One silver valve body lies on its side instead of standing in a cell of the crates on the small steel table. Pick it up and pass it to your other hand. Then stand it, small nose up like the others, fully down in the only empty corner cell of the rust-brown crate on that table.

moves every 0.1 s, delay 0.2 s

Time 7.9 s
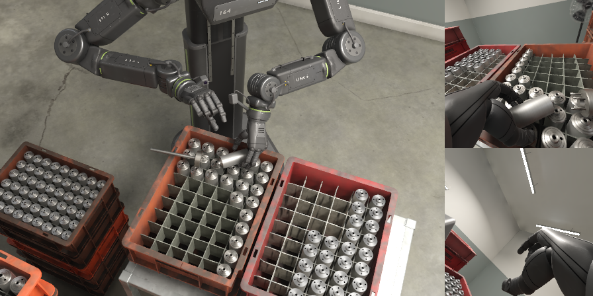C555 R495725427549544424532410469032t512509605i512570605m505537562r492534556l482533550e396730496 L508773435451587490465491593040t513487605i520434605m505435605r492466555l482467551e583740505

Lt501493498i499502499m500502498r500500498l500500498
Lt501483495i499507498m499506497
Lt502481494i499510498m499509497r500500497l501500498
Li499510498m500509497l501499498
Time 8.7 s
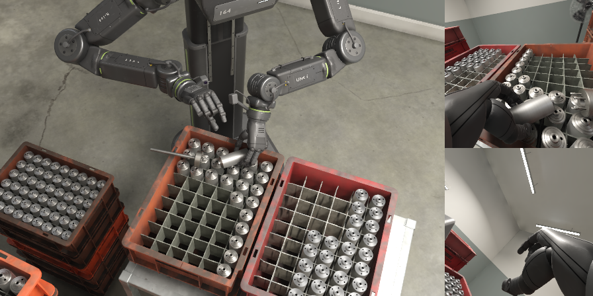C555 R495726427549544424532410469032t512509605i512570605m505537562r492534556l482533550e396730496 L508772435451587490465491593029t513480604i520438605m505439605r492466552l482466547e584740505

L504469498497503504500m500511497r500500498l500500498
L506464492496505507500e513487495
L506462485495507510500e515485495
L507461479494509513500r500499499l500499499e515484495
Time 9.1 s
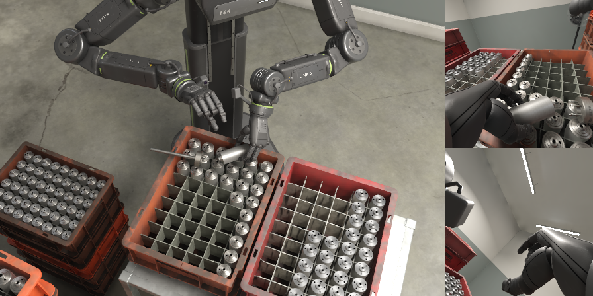C555 R495725427549544424532410469032t512509605i512570605m505537562r492534556l482533550e396730496 L509765434448585490468492594029t513480604i520439605m506439605r492466549l482466545e587737505

L506461476493511515500
L507461474492512516500
L507461474492511516500
L507462474492511516500r499499499l500499499
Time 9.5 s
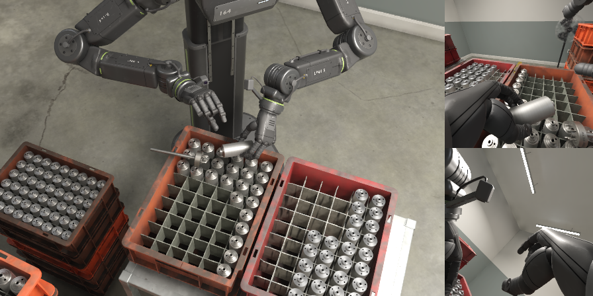C555 R495726426549544424532410469032t512509605i512570605m505537562r492534556l482533550e396730496 L511751426435575491480495598029t512480604i520439605m506439605r492466548l482466544e591732503

L506466477492509514500
L505473482494507511500
L503483489496504507500
L502491496498502504500
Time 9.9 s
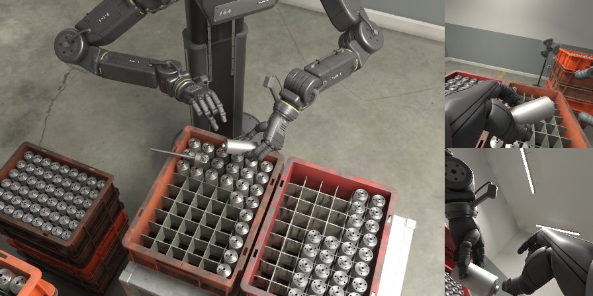C555 R495725426549544424532410469032t512509605i512570605m505537562r492534556l482533550e396730496 L512739417421561494493501600029t512480604i520439605m506439605r491465547l482465543e593728500

L501496500
hold
hold
hold
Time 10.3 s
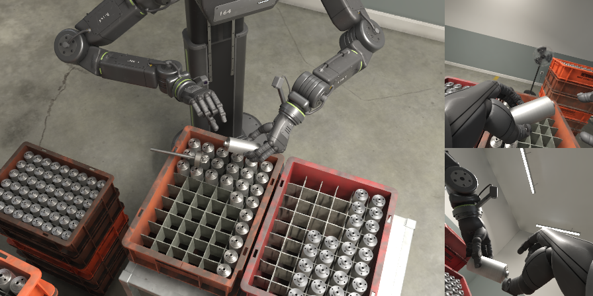C555 R495726426549544424532410469032t512509605i512570605m505537562r492534556l482533550e396730496 L513736415418558495496503600029t512480604i520439605m506439605r491465547l481465543e592727500

hold
hold
L500499503
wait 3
R502501499
R504502496500500501500
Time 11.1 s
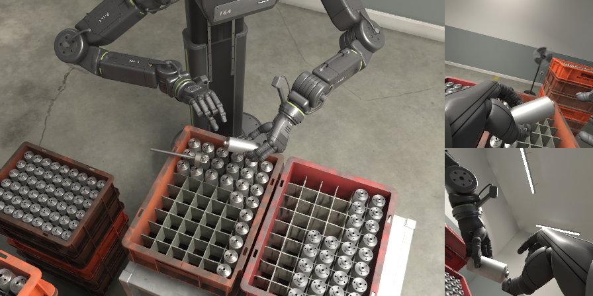C555 R495725427549544424532410469032t512509605i512570605m505537562r492534556l482533550e396730496 L513736416418558495496503600029t512480604i520439605m506439605r491465547l481465543e592727500

R507505490
R509508486499500502500
R510510483
R510509484 Lt504479493r500499500
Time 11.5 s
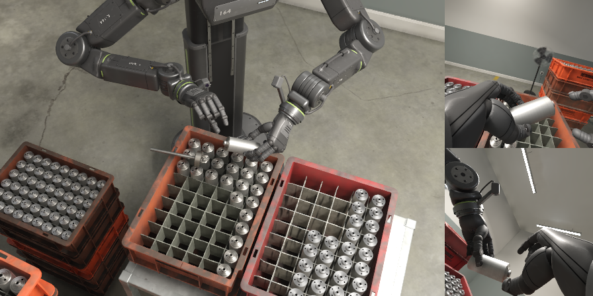C555 R497727423548544424533411469032t512509605i512570605m505537562r492534556l482533550e399733494 L513736416418558495496503600029t512480604i520439605m506439605r491465547l481465543e592727500

R509507487500501501500
R508506490
R506504493
R504503496e504502494
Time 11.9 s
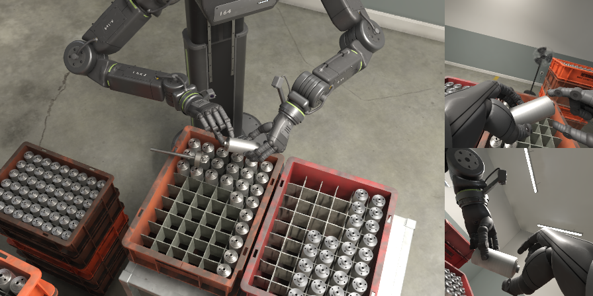C555 R500730418547544424534411469032t512509605i512570605m505537562r492534556l482533550e403737491 L513736415418558495496503600029t513480604i520439605m506440605r491464547l482465543e592727500

hold
hold
R500499501
hold
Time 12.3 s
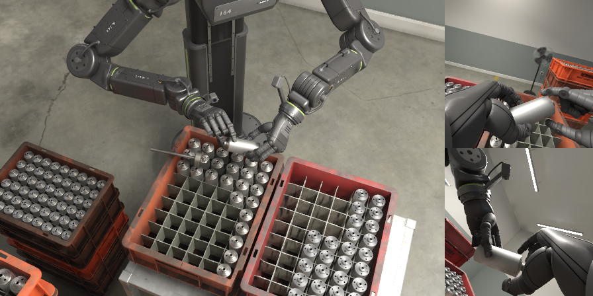C555 R501731416547544424534411469032t512509605i512570605m505537562r492534556l482533550e404737490 L513736416418558495496503600029t513480604i520439605m506440605r491464547l482465543e592727500

hold
Rt500505500i500495500
Rt500511500i500489500
Rt500512500i500488500
Rt500508500i500494500 Lt502479494
Rt501504499i501494499r500500499
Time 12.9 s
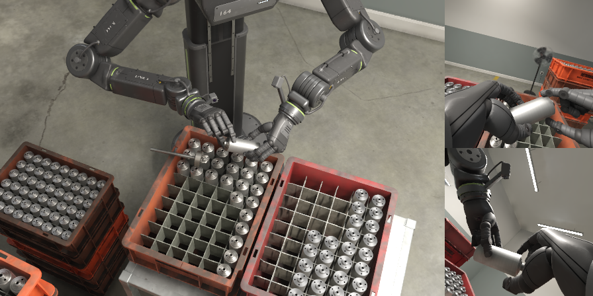C555 R501731416547544424534411469022t512515605i512563606m505537562r492534556l482533550e404737489 L513736415418558495496503600029t513480604i520439605m506440605r491464547l482465543e592727500

Rt501511497i502486497m500500497r500500497l501500498
Rt502519494i503479493
Ri502481494l501500498
Rt502521494i503478493m500500497r500500498l500500498
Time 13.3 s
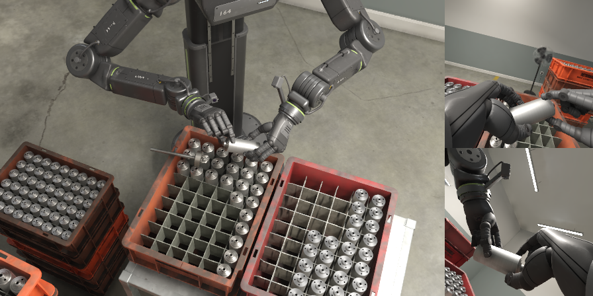C555 R500731416547544424534411469018t513518605i513560605m505537561r492534554l482533549e404737489 L513736416418558495496503600029t513481604i520439605m506440605r491464547l482465543e592727500

Rr500500498
Rm500500497r500500498l500500498
Rm500500497r500500498
hold
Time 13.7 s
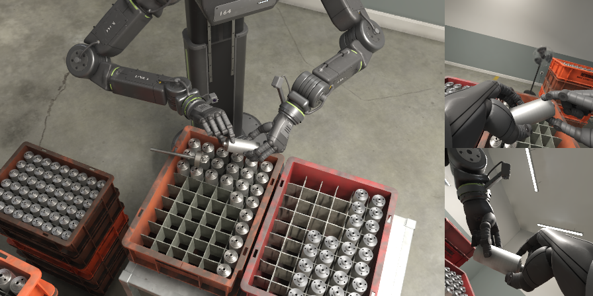C555 R501731416547544424534411469017t513518604i513559605m505537557r492534551l482533547e404737489 L513736416418558495496503600029t513481604i520439605m506440605r491464547l482465543e592727500

Rm500500498r500500498l500501498
Lt501488498i499506499m499505499
R501498502 L501497502t501500500i500501500m500501500
R501497502m500501499r500501499l500501499 L501496502t500501500i500499500m500499500
R501496502 L500495501t500501500i500498500m501498500
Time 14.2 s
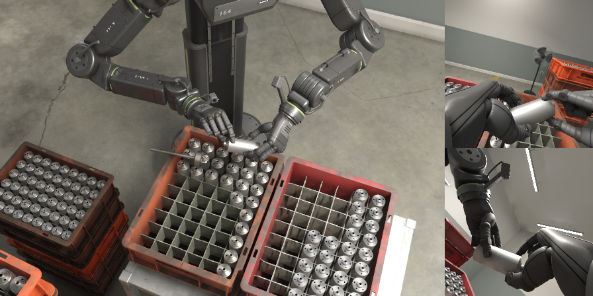C555 R501731416547544424534411469017t513518604i513559605m505537554r492534549l482534544e404737489 L513736416418558495496503600029t513481604i520439605m505440605r491464547l482465543e592727500

R500496501 L500496501t500501500i500497500m500498500
R500495501 L500496501t500502500i500497500m500498500
Rr500501499l500500499 L502496502t500508500i500492500m500492500r500502502l501502502
R500497502 L503496502t500510500i500491500m500490500r500503503l500501502
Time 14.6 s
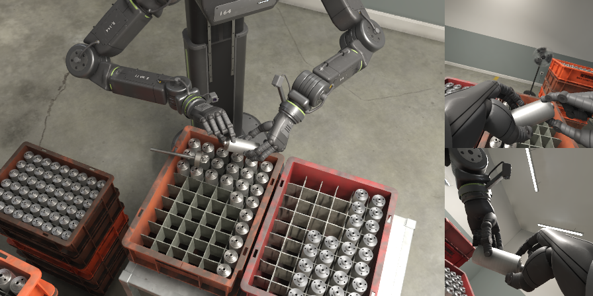C555 R501730416547545424534411469018t512518604i514559605m505538553r492535548l482535543e404736489 L512735415418557495496503600034t512484604i520436605m506437605r491464547l482465543e592727500

R497498501500501502500 L508494503i500494500m500493500r500501505l500502505
R492498498501502505500 L514490503r500500504l500500503
R485500493502504509500 L522486505r500501503l500500502e516490505
R479502487504506514500t505522494i502480494r499501500 L528484508500500499500r500501502l500500501
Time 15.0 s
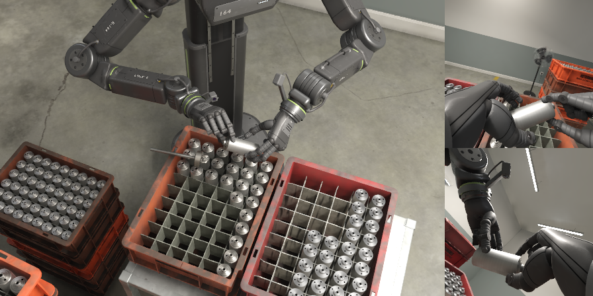C555 R500730416546545424535412469018t511518604i514559605m505538553r492535547l481535543e402734488 L514733416418557495496503600053t512493604i520428605m506428605r491466551l482467546e594726500

R475504483505508517500 L532486514500500498500r500500502l500500501
R473506480506509520500 L533492521500500496500l501500501
R472507478506510521500 L533497526500500496500l501500501
R472507477506510521500 L532501529500501495500r500500501
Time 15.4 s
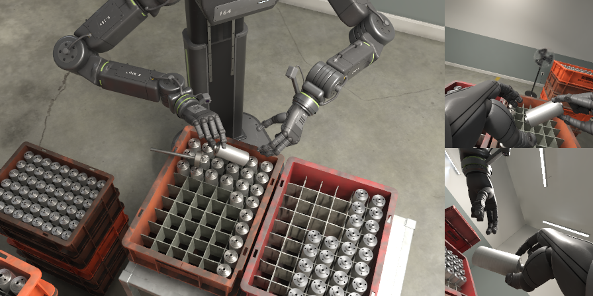C555 R494731412535554423544418463018t513518604i514559605m505538553r491536547l481535543e398725484 L522729417419558494495503600054t512494604i520428605m506428605r492467554l481467548e600723503

R472507477506510521500 L529502527500501496500l500500501
R472508477506510521500 L522502522501501496500
R472509477506510521500 L514501515
R472509476506510521500 L507500508
